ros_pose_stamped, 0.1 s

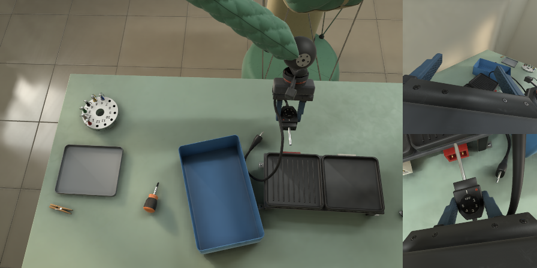R 627 -277 73, 45 -10 -89, -21 -98 0, 50. L 819 -46 361, 49 -87 -7, -87 -48 -13, 110. Camera 1086 -547 1063, -41 0 -91, 13 99 -5
right_pose: {position: {x: 0.6275, y: -0.2770, z: 0.0734}, orientation: {x: 0.966, y: -0.103, z: 0.236, w: 0.025}}
right_gripper: {position: 0.0499}
left_pose: {position: {x: 0.8188, y: -0.0461, z: 0.3615}, orientation: {x: 0.607, y: -0.410, z: 0.608, w: 0.307}}
left_gripper: {position: 0.1100}

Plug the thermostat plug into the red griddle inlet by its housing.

right_pose: {position: {x: 0.6251, y: -0.2699, z: 0.0542}, orientation: {x: 0.977, y: -0.109, z: 0.181, w: 0.018}}
right_gripper: {position: 0.0420}
left_pose: {position: {x: 0.8188, y: -0.0452, z: 0.3614}, orientation: {x: 0.606, y: -0.410, z: 0.608, w: 0.307}}
